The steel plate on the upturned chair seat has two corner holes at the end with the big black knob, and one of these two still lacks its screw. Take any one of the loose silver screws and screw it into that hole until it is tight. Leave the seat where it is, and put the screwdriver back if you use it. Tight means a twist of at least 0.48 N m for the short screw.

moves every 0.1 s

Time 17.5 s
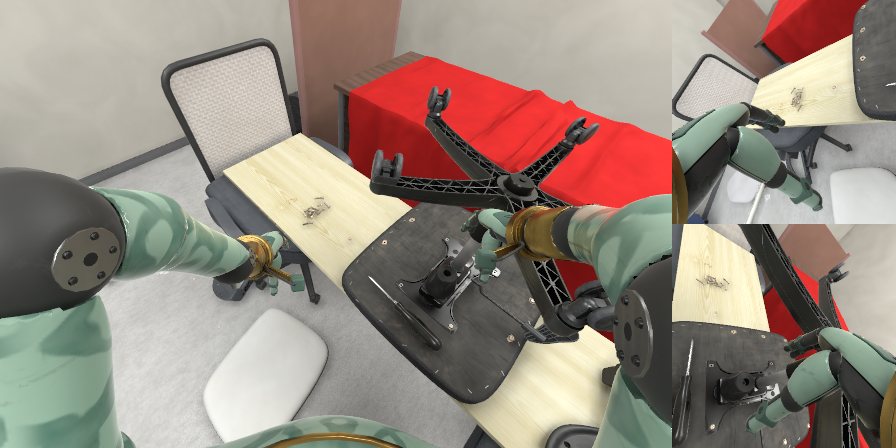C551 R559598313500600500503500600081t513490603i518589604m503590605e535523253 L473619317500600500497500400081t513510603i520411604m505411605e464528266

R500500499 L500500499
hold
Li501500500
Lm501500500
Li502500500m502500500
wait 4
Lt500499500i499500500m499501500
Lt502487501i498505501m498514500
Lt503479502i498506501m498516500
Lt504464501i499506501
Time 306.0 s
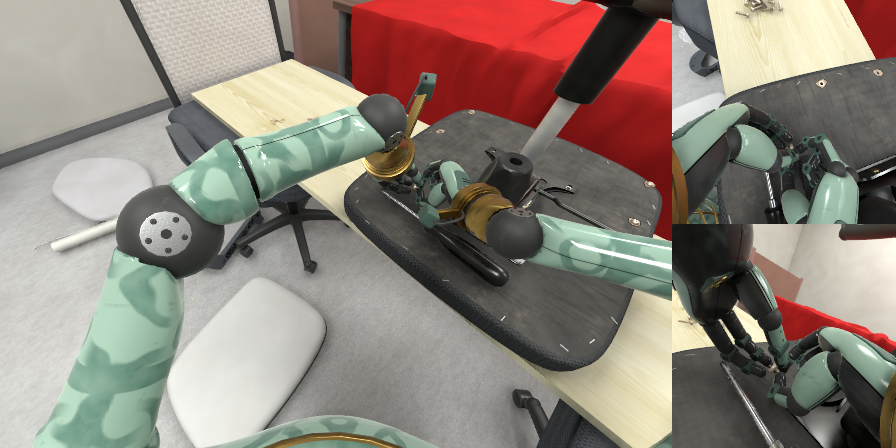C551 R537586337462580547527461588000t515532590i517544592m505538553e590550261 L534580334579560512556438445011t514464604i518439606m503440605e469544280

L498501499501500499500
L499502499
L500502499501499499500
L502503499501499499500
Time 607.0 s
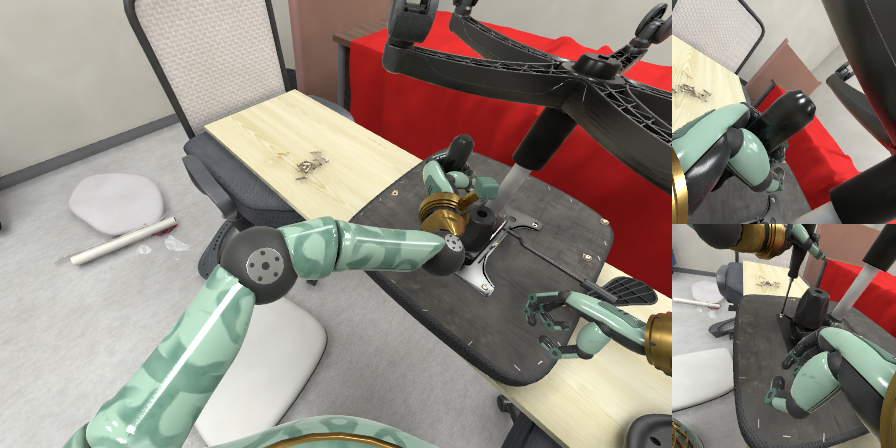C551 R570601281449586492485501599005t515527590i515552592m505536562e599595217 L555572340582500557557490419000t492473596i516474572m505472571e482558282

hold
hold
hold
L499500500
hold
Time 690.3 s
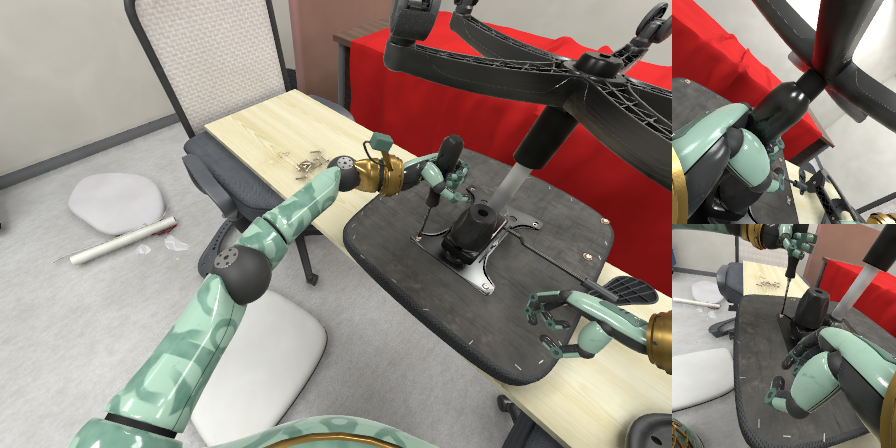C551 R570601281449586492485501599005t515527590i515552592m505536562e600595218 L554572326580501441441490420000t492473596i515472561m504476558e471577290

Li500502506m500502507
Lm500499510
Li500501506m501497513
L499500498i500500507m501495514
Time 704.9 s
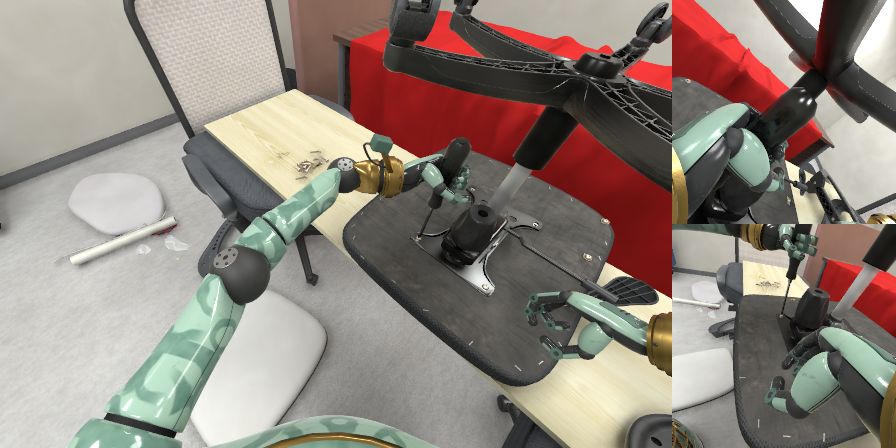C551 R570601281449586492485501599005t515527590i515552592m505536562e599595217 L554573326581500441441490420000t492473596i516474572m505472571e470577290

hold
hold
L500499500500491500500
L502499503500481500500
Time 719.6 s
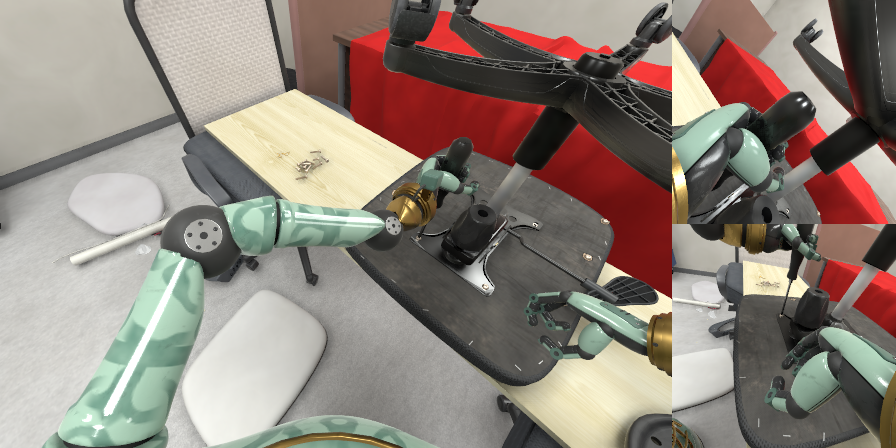C551 R570601281449586492485501599005t515527590i515552592m505536562e599595217 L556572336598499521520490403000t492473596i516474572m505472571e467557288

L495500512501461501500
L496500507500469501500e535510488
L497501503499479500500e522518495
L497501501499490500500
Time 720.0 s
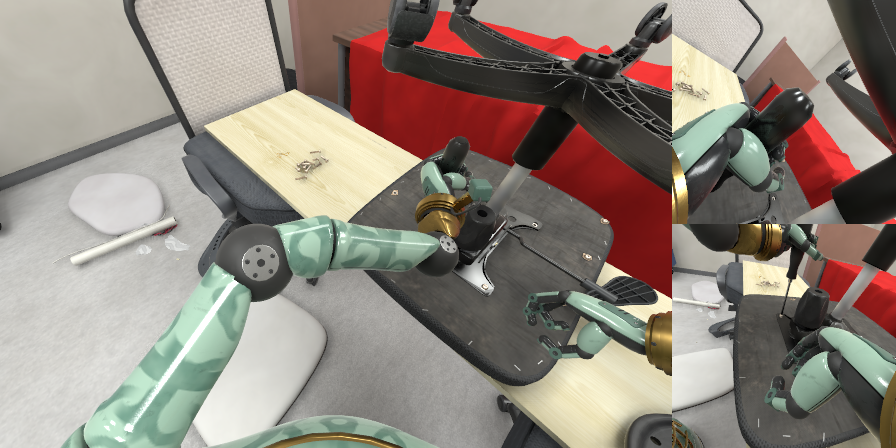C551 R570601281449586492485501599005t515527590i515552592m505536562e599595217 L554572340583500556556491417000t492473596i516474572m505472571e481558282

hold
hold
hold
L500500499
Li500499494m500501491
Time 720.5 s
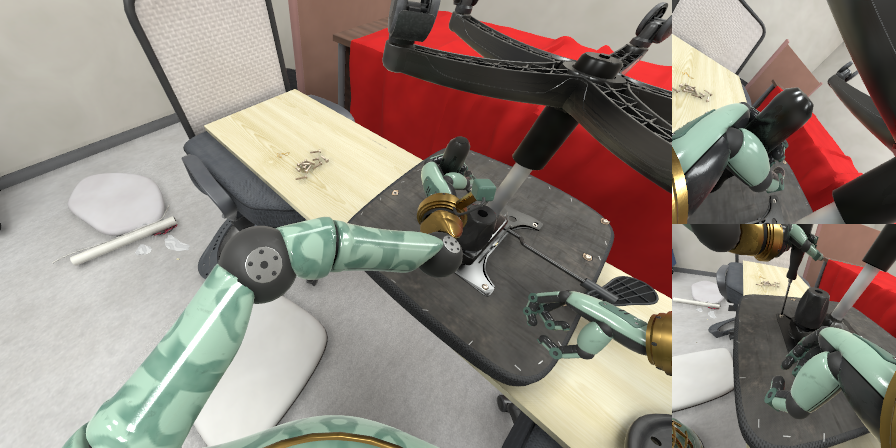C551 R570601281449586492485501599005t515527590i515552592m505536562e599595217 L554572341582500558557491419000t492473596i516474572m505472571e482558282

Lm500501490
Li500499494m500501490
Li500499494m500500489
Li500499494m499500489
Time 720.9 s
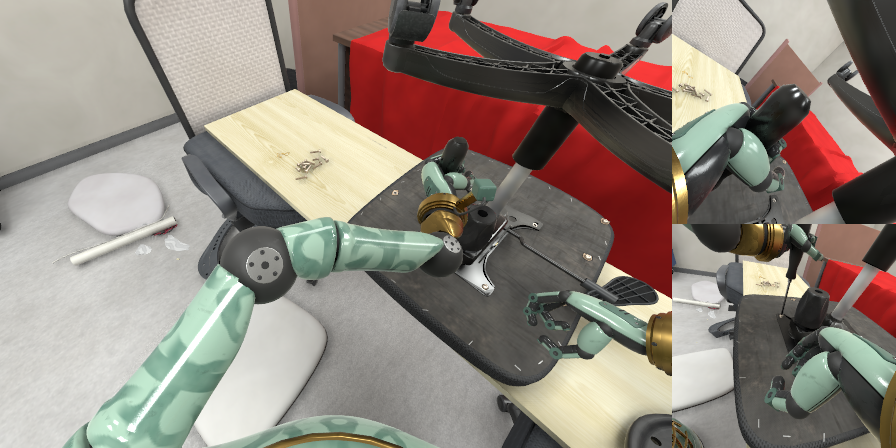C551 R570601281449586492485501599005t515527590i515552592m505536562e599595217 L554572341582500558557491419000t492473596i516473565m505473562e482558282

Li500499493m499499490
Li499498494
Li499498494
hold
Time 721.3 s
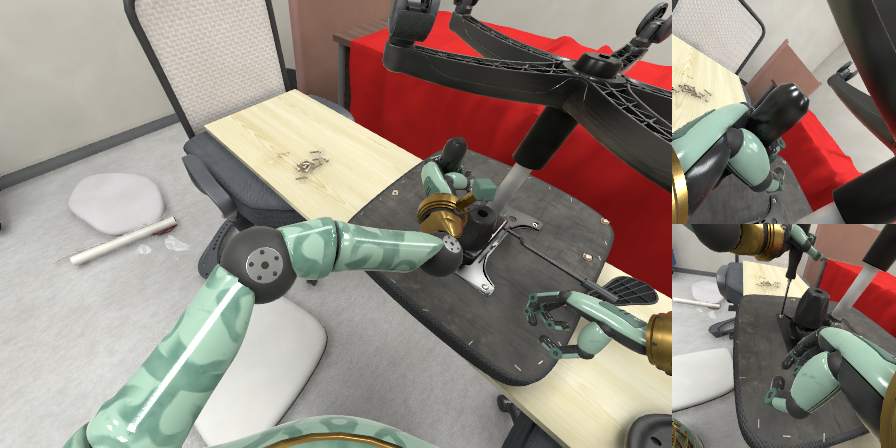C551 R570601281449586492485501599005t515527590i515552592m505536562e599595217 L554572341582500558557491419000t492473596i516473563m504474558e482558282

hold
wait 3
L499500500
hold
hold
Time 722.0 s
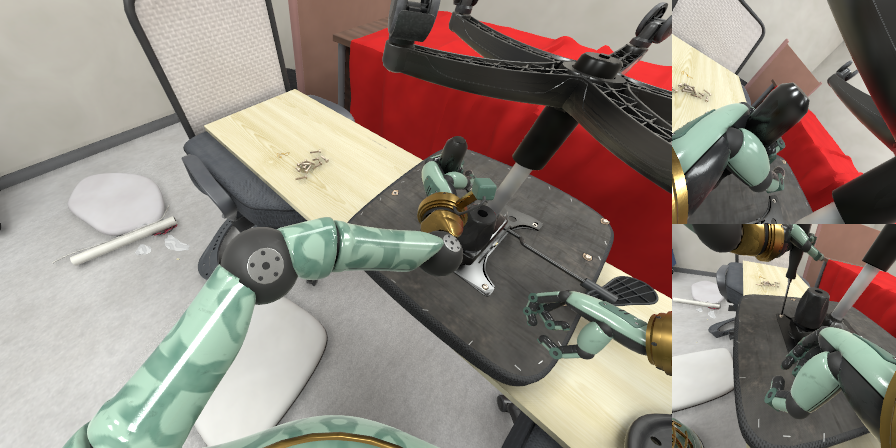C551 R570601281449586492485501599005t515527590i515552592m505536562e599595217 L554572341582500558557491419000t492473596i515472563m504474558e482559282

L499500497500506499500
L500501496500512499500
L501501494500519500500
L502502491500525500500
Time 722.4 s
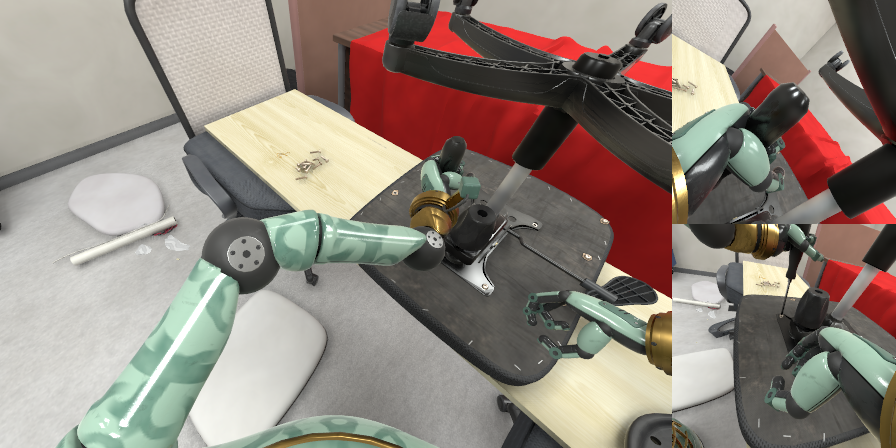C551 R570601281449586492485501599005t515527590i515552592m505536562e599595217 L555573339590500543543491410000t492473596i515472562m504474558e476557285

L501502490500527499500
L500502490500528499500
L500502490500528499500
L500502490500528499500
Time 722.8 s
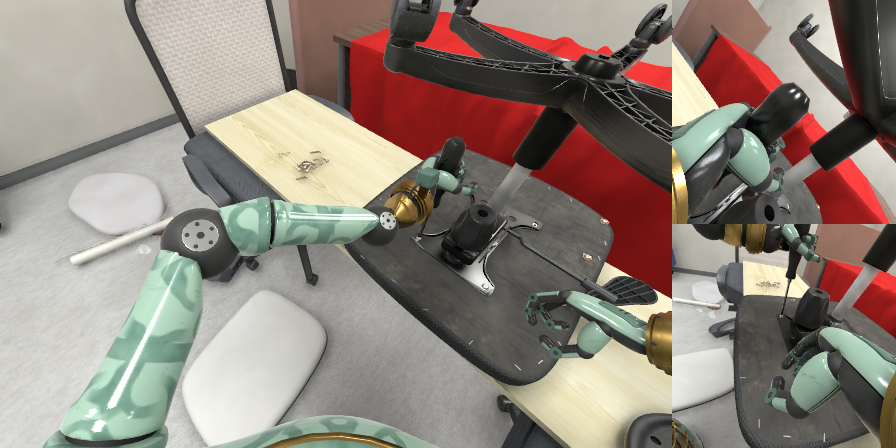C551 R570601281449586492485501599005t515527590i515552592m505536562e600595217 L557573334600500503503490401000t492473596i515472562m504474558e465560289

L498502490500528499500
L496502491500528500500
L495503492500527500500
L494503492500526499500
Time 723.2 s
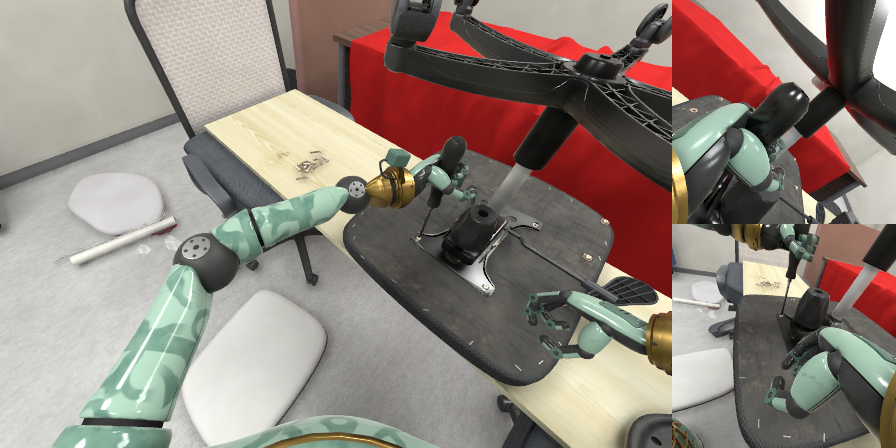C551 R571601281449586492485501599005t515527590i515552592m505536562e600595217 L556573329594501467467490406000t492473596i515472562m504474558e462576292

L494502493499522499500
L495502494499516498500
L497502496499509498500
hold
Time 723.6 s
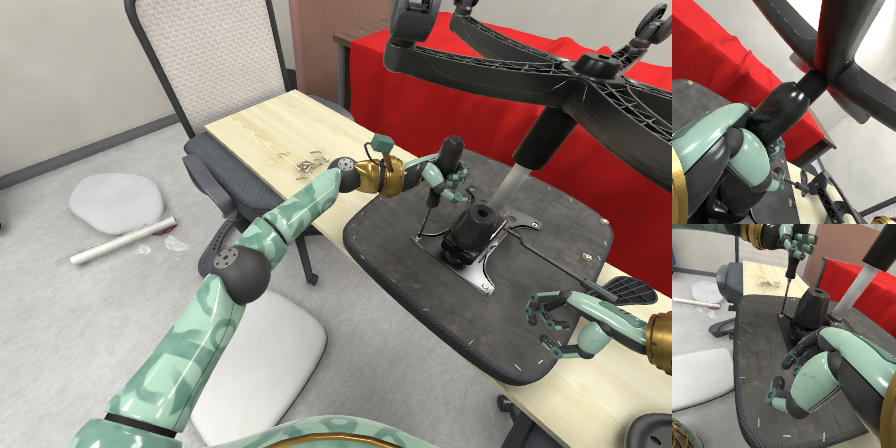C551 R570601281449586492485501599005t515527590i515552592m505536562e599595217 L554573327581501442442490419000t492473596i515472562m504474558e472577290

hold
hold
Li500502506m500500510
Li500501506m500498512
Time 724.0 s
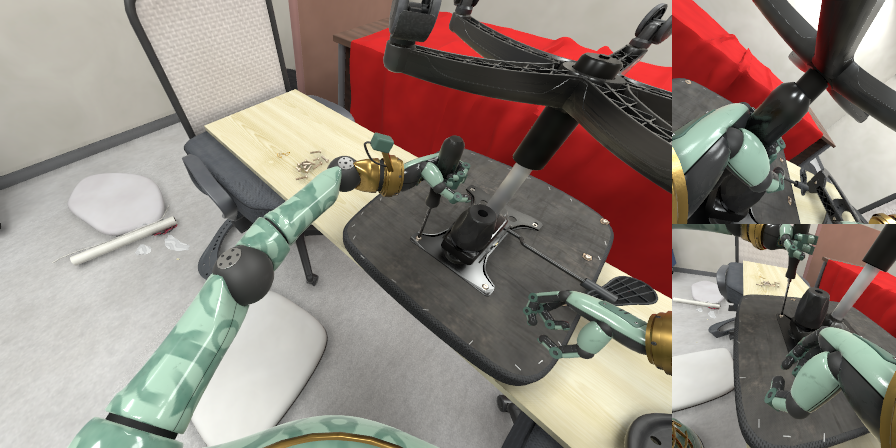C551 R570601281449586492485501599005t515527590i515552592m505536562e600595217 L554573326581501441441490420000t492473596i515473565m504475561e472577290

Li500501507m501496514
Li500500507m501497512
Lm500502505
Lm500502501
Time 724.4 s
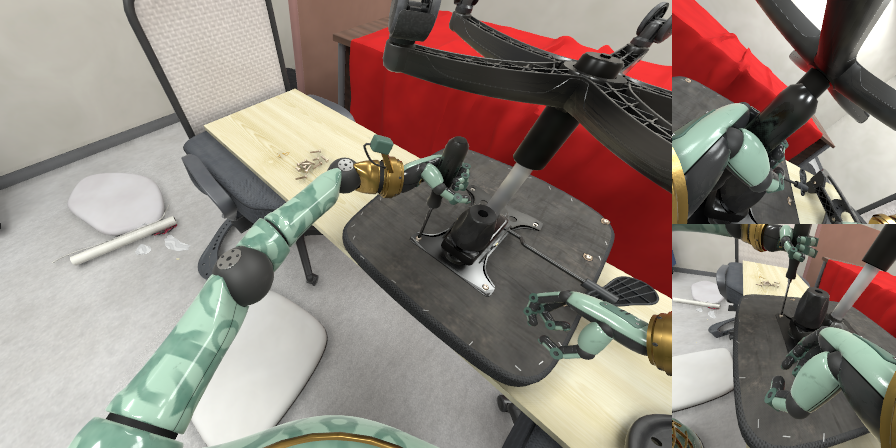C551 R570601281449586492485501599005t515527590i515552592m505536562e599595217 L554573326581500441441490420000t492473596i515474573m505472575e472578289

Li501500500m500501497
Li501500499m500499497
hold
Li500500499m500499499
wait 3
L498500497
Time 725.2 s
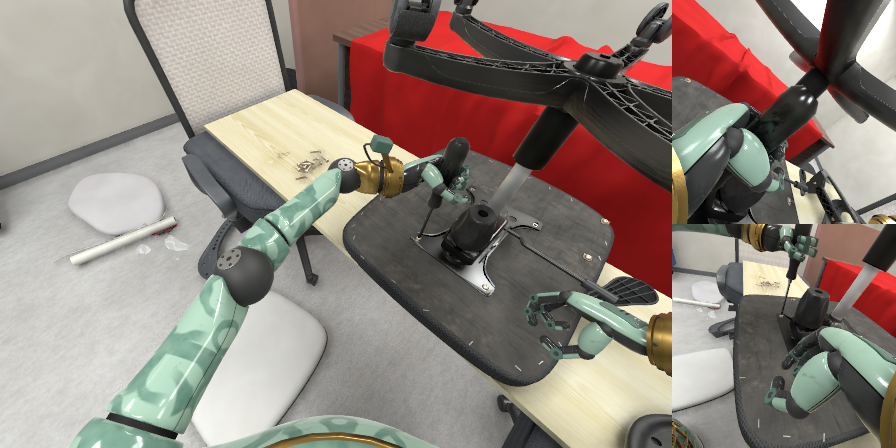C551 R570601281449586492485501599005t515527590i515552592m505536562e599595217 L554573326581500441441490420000t492473596i516474572m505472571e472578289

L498500496
hold
hold
L498500498500498500500
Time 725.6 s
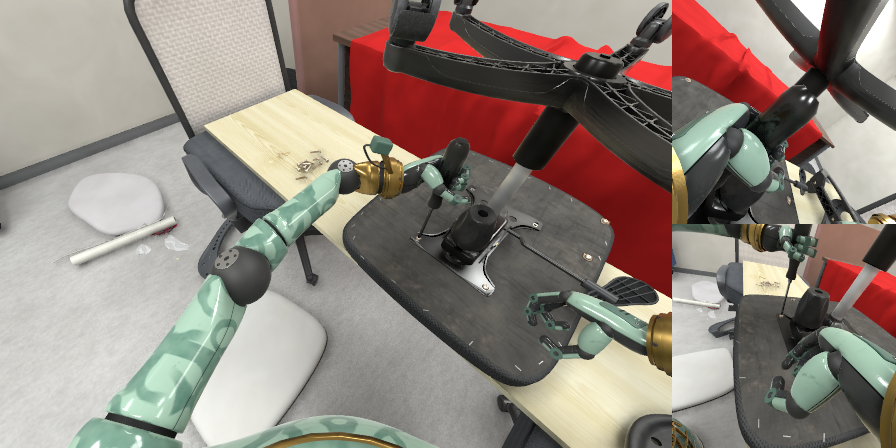C551 R570601281449586492485501599005t515527590i515552592m505536562e599595217 L554573326581500441442490420000t492473596i516474572m505472571e471578290

L500499500501491500500
L502498503501483500500
L503498505500473500500
L504496506500467499500
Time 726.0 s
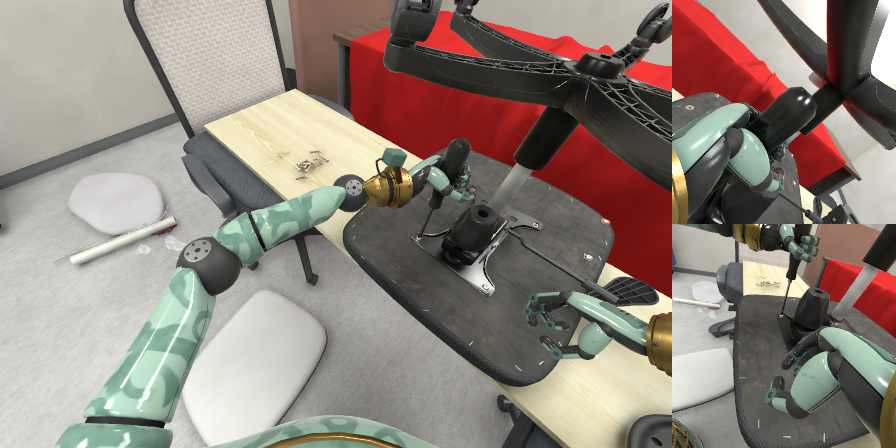C551 R570601281449586492485501599005t515527590i515552592m505536562e599595217 L556573328593501463464490407000t492473596i516474572m505472571e461576291

L503497508500463498500e509445492
L500499512500460499500e530451484
L496501515500458501500e541468480
L495500514500458501500e545487480
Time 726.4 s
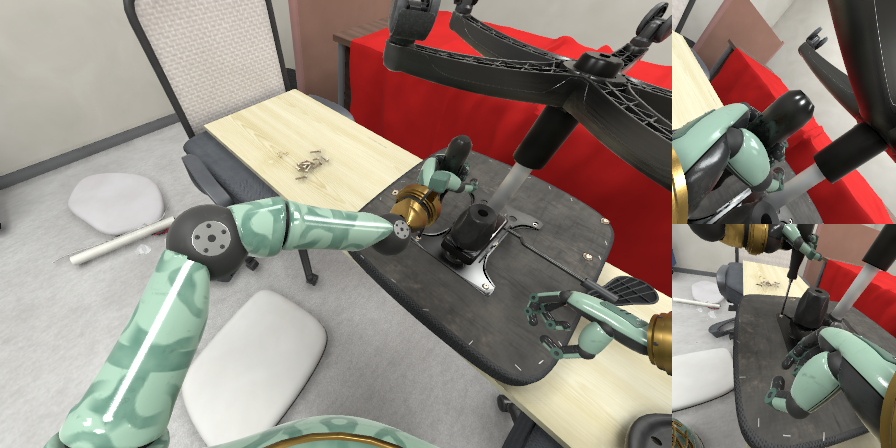C551 R570601281449586492485501599005t515527590i515552592m505536562e599595217 L556572337596499528528491404000t492473596i516474572m505472571e470555286

L495501510500465501500e538506487
L496501505500474500500e528518493
L497501502499485500500e518515496
L498500500499494500500
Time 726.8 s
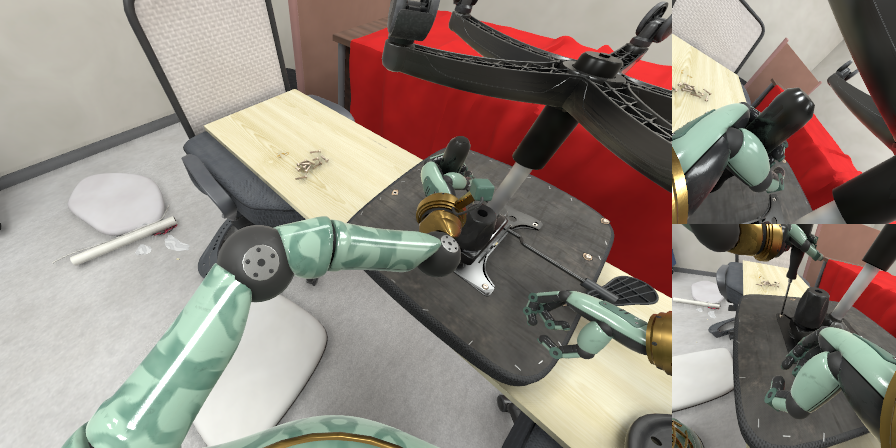C551 R570601281449586492485501599005t515527590i515552592m505536562e599595217 L554572340582500557557490418000t492473596i516474572m505472571e481559283

L499500499
hold
Li500499494m500499494
Li500500494m500501491
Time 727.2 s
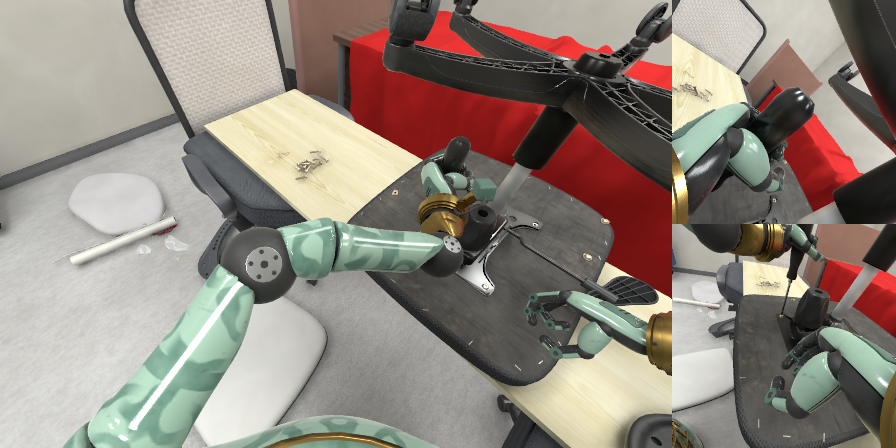C551 R570601281449586492485501599005t515527590i515552592m505536562e599595217 L554573341581500558558490419000t492473596i516473569m505472568e482559282

Li500499494m500501490
Li500499493m500502487
Li500499493m500502487
Li500499493m500501487
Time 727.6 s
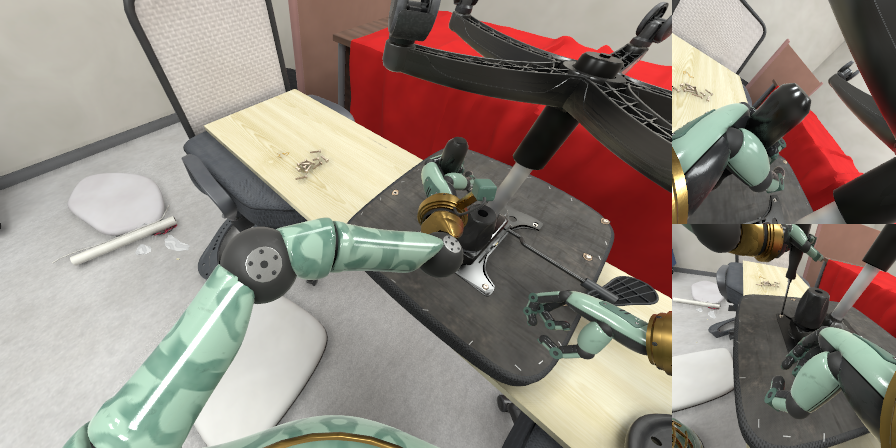C551 R570601281449586492485501599005t515527590i515552592m505536562e599595217 L554573341582500558558490419000t492473596i516473565m505475560e482559282

Li500499493m500498491
Li500499492
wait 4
L499499500
hold
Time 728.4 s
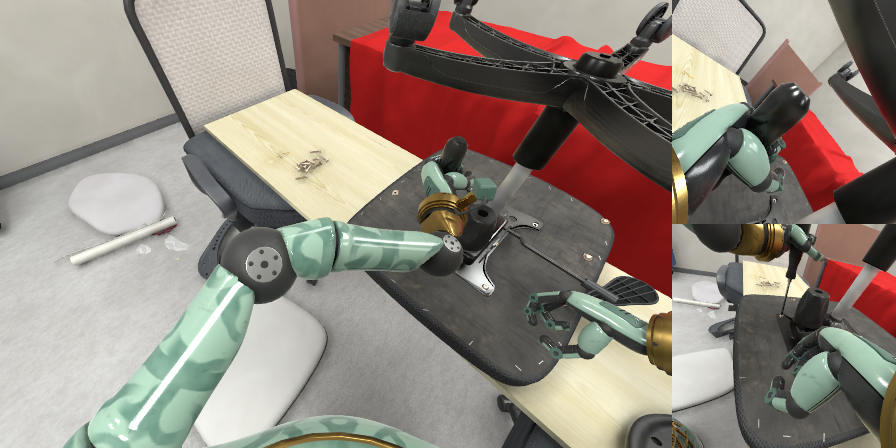C551 R570601281449586492485501599005t515527590i515552592m505536562e599595217 L554572341582500558558491419000t492473596i516473563m504475557e482559282

hold
hold
L500500497500506499500
L501500495500513499500
L501500494500519499500
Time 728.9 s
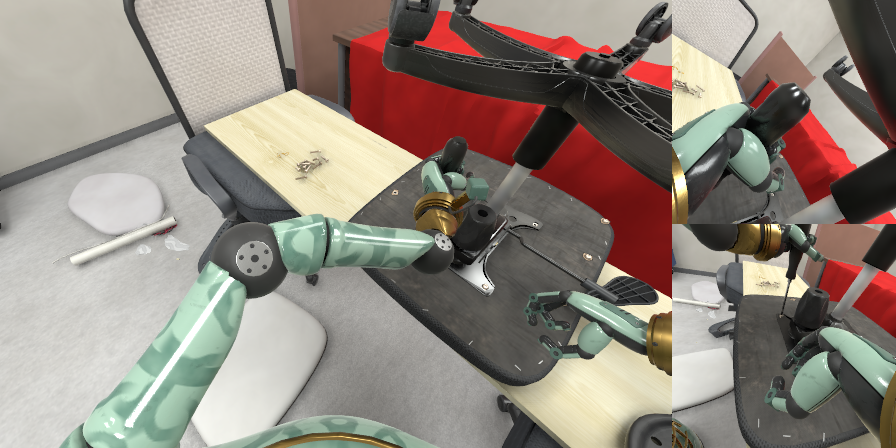C551 R570601281449586492485501599005t515527590i515552592m505536562e599595217 L555573340587500550550491414000t492473596i516473563m504475557e479558284

L502501492500524499500
L501502490500527500500
L501502490500528500500
L500501490499527499500
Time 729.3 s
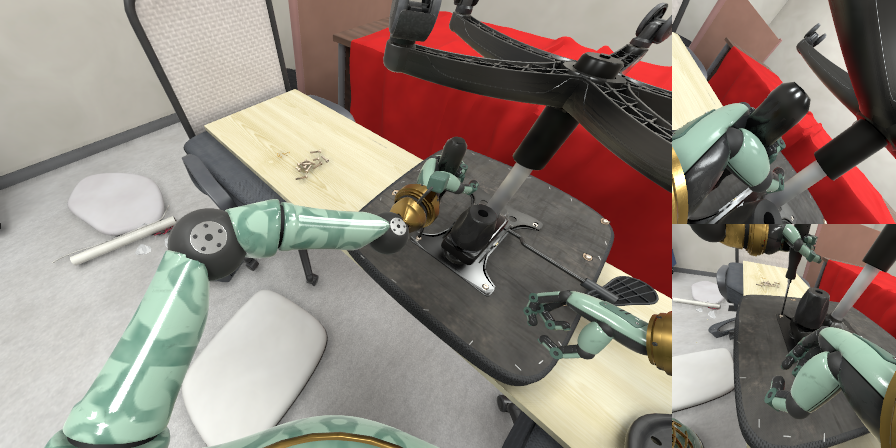C551 R570601281449586492485501599005t515527590i515552592m505536562e599595217 L557573335599500513513491401000t492473596i516473563m504475557e467559288

L499501490499527499500
L498501490500528499500
L497501491500528499500
L495501492499527499500
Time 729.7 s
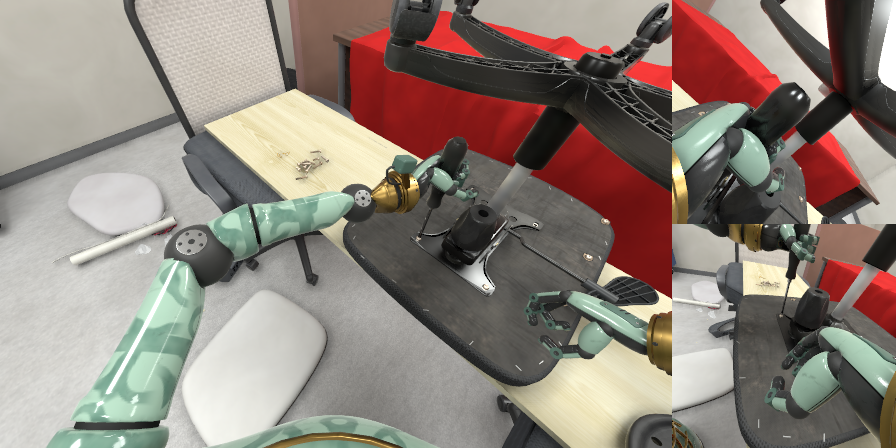C551 R571601281449586492485501599005t515527590i515552592m505536562e600595217 L557573330596501471472491405000t492473596i516473563m504475557e461572292

L494502492499526499500
L495502493499521499500
L496501494499515498500
L497501496499508498500
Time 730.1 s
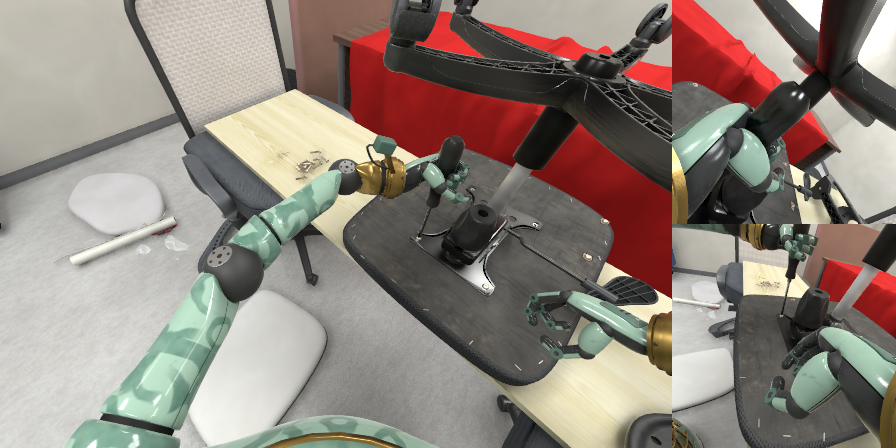C551 R570601281449586492485501599005t515527590i515552592m505536562e599595217 L554573327582502443443490418000t492473596i516473563m505475557e470577290

hold
hold
hold
Li500502506m500501509
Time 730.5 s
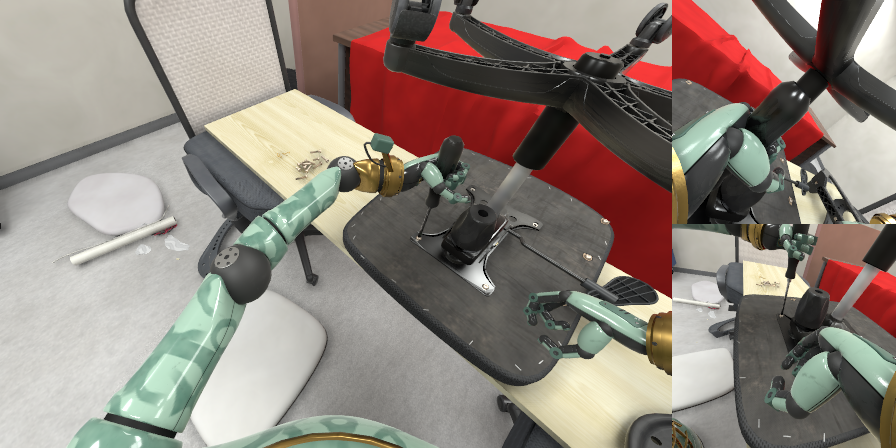C551 R570601281449586492485501599005t515527590i515552592m505536562e600595217 L554573326581502441441491420000t492473596i516473563m505475557e471577290

Li500501506m500498512
Li500501506m500497514
Li500500506m500495513
Li500501505m500502506
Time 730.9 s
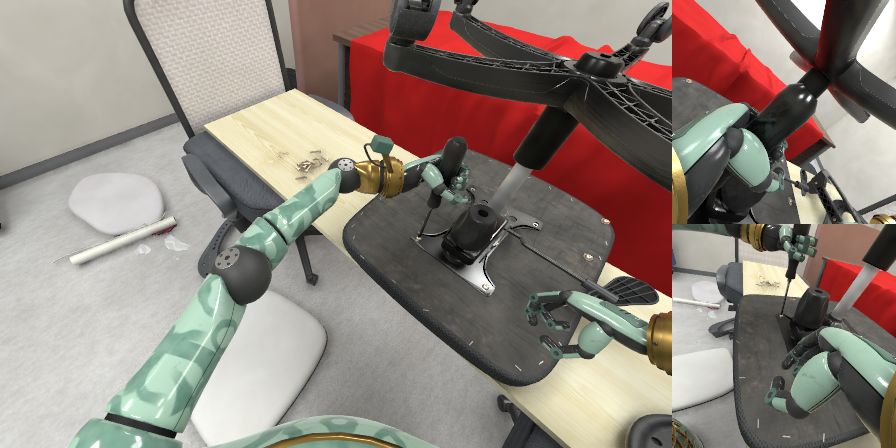C551 R570601281449586492485501599005t515527590i515552592m505536562e599595217 L554573326581500441441490419000t492473596i516475571m505473573e471577289

Li500500502m500503501
Li500500499m500502497
Lm500499497
Li500499499m500498498
Lm500498499
Lm500498500
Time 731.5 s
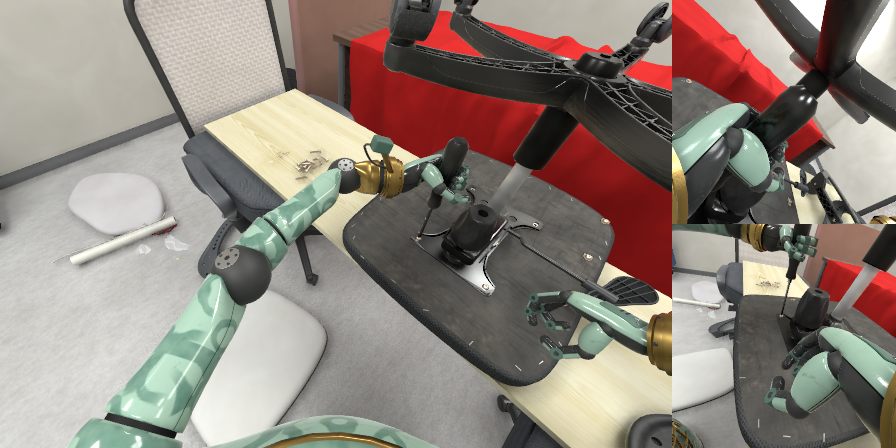C551 R570601281449586492485501599005t515527590i515552592m505536562e599595217 L554573326581500441442490419000t492473596i516474571m505473571e471577289

hold
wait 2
L498500497
L498500496
hold
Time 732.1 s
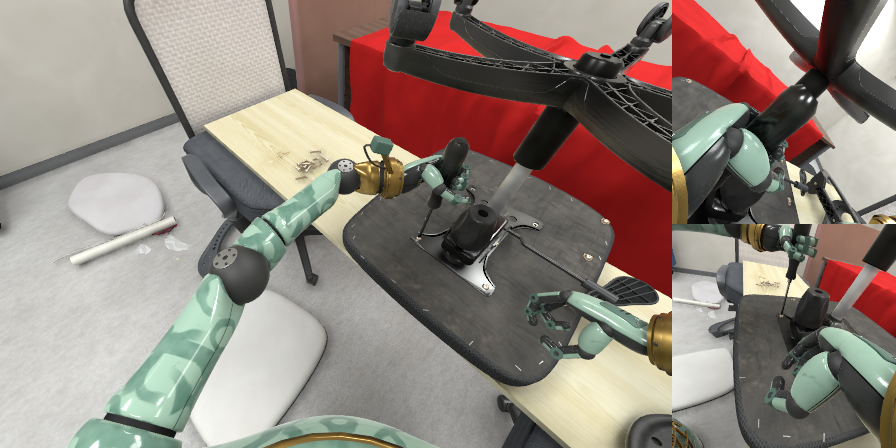C551 R570601281449586492485501599005t515527590i515552592m505536562e599595217 L554573326581500441442490419000t492473596i516474571m505472571e470578290

hold
hold
L500499501500492500500
L502498503500482500500
L503498505500473500500
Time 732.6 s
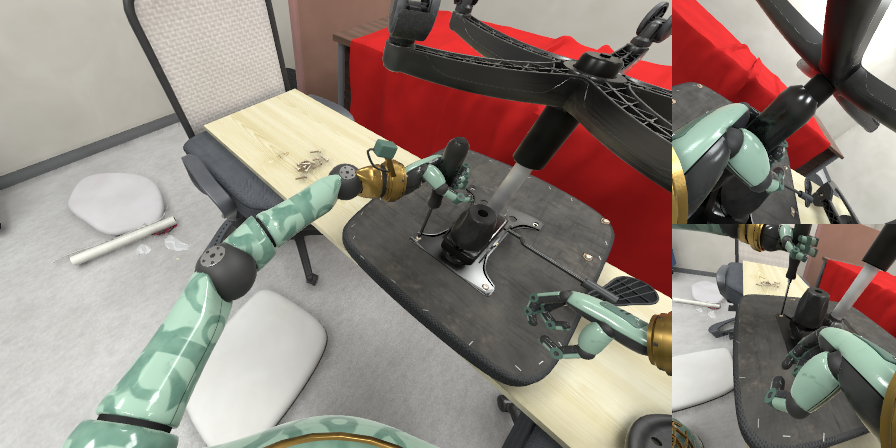C551 R570601281449586492485501599005t515527590i515552592m505536562e599595217 L555573327588500452453490412000t492473596i516474571m505472571e464578291

L504497506500467500500
L503497508500463499500e509445492
L499499512500460499500
L496501515500458500500
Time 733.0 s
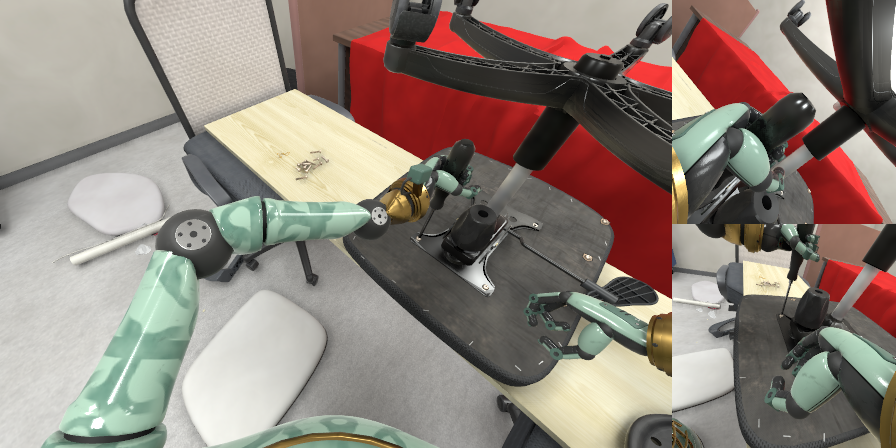C551 R570601281449586492485501599005t515527590i515552592m505536562e599595217 L557572332600499497497490401000t492473596i516474571m505472571e466558288

L495500514501458500500e546487479
L496500510501465501500e539507486
L496501505500474501500e528518493
L497501502499485500500e517516497
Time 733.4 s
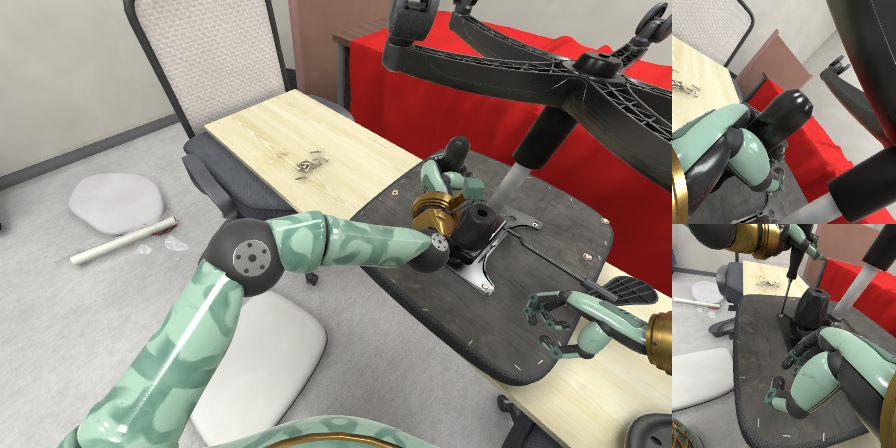C551 R570601281449586492485501599005t515527590i515552592m505536562e599595217 L554572340584499554553491416000t492473596i516474571m505472571e480557283

L498501500499494500500
hold
hold
hold
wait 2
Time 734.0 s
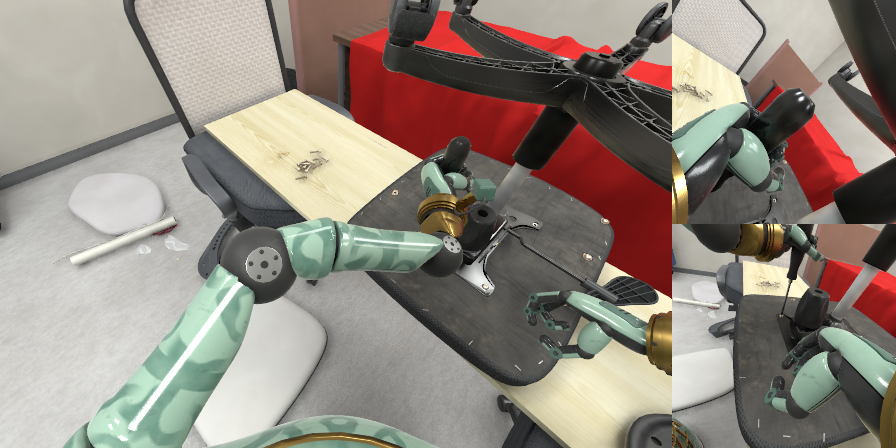C551 R570601281449586492485501599005t515527590i515552592m505536562e599595217 L554573341581500558558490419000t492473596i516474571m505472571e482559282

L500499500
hold
L499500499
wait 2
Li500499494m500500491
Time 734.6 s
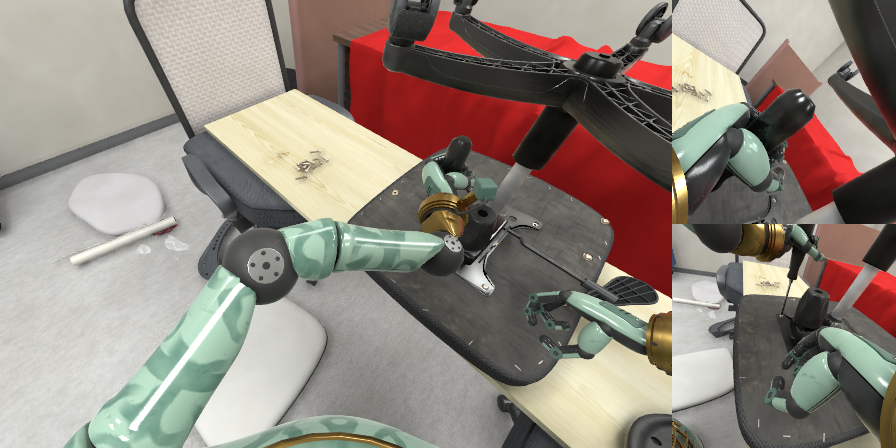C551 R570601281449586492485501599005t515527590i515552592m505536562e599595217 L555573341582500558558490419000t492473596i516474571m505472571e482559282

Lm500501490
Li500499494m500501490
Li500499494m500501489
Li500499493m500501487
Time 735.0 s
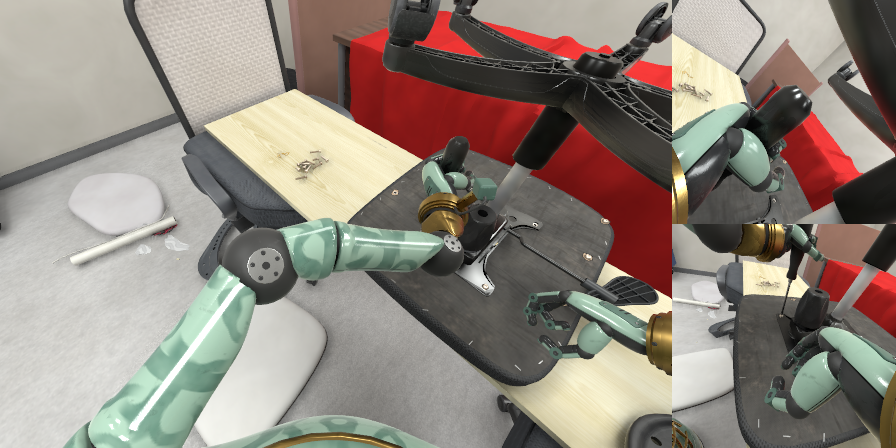C551 R570601281449586492485501599005t515527590i515552592m505536562e599595217 L554573341582500558558490419000t492473596i516473565m505473564e482559282

Li500499493m500501487
Li500499493
Li500498494
Lm500498493
